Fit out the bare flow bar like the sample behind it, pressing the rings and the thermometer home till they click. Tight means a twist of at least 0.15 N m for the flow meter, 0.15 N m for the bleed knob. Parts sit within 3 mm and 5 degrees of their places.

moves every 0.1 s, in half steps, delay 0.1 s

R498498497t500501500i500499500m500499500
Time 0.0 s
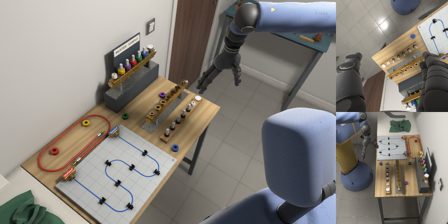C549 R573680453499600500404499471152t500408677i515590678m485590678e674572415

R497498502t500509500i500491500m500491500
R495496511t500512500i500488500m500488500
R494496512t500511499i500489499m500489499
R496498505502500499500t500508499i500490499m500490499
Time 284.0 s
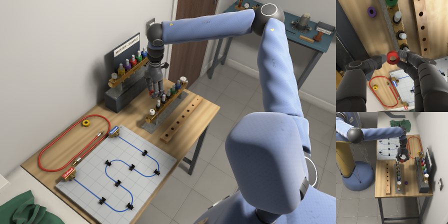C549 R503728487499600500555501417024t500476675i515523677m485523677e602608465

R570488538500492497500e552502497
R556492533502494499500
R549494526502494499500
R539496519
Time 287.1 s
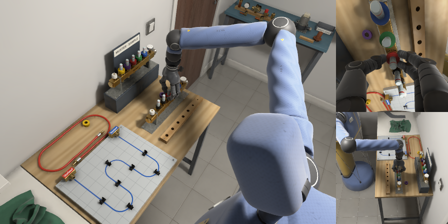C549 R522743499499600498561499421024t500476675i515522677m485522676e620621468

hold
hold
R502516496
R502508496
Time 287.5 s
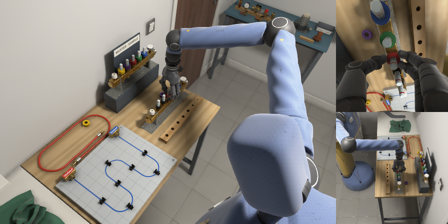C549 R522744499499600497561498421023t500477674i515523677m485523676e619621468

R501498494
R501490494
R501490494
hold
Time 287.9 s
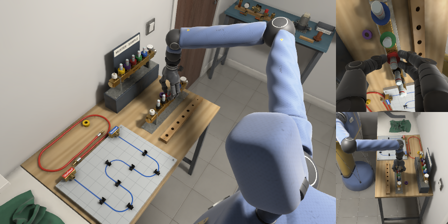C549 R522743499499600497561498421024t500477674i515523677m485524677e620621468

hold
Rt500518493i500484495m500484495
Rt500501500i500499500m500500501
Rt500499500i500501500m500501500
R499490496t500498500i500503500m500503500
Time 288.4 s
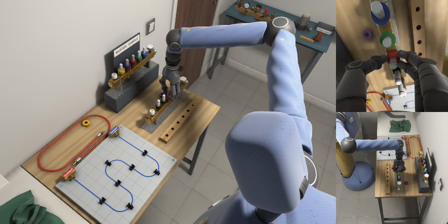C549 R522743499499600497562498421025t500476675i515524678m485524677e620621468

R500482497t500498499i500504499m500504499
R500470497t500495500i500508500m500506500
R500458497t500493501m500506500
R498450501500496500500e498478494
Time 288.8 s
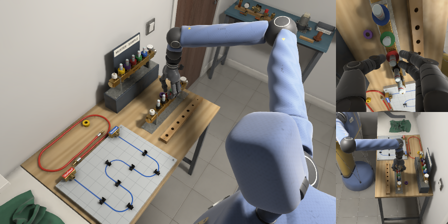C549 R522740499499600497561499421034t500472675i515529677m485529677e621620467

R495446516500480500500t500496501e485470493
R490448534502460499500m500501501e471466494
R485470548503438500500m500501501e456466495
R484490556503424500500e450474496
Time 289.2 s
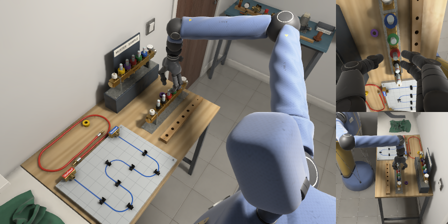C549 R521729503499600497573499432044t500466676i515533678m485533678e619613465

R483502559503416500500e446484500
R483504559503412500500e446488500
R487510557503412500500e444494501
R488530545503408500500e448504503
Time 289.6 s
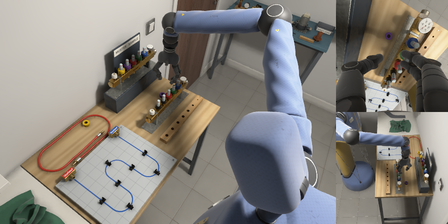C549 R518729516500600498599500486045t500466676i515533678m485534678e608607464

R490548534504408502500
R494568522503430500500e473550517
R497582510503456500500e494588529
R501586502503480500500e507600530
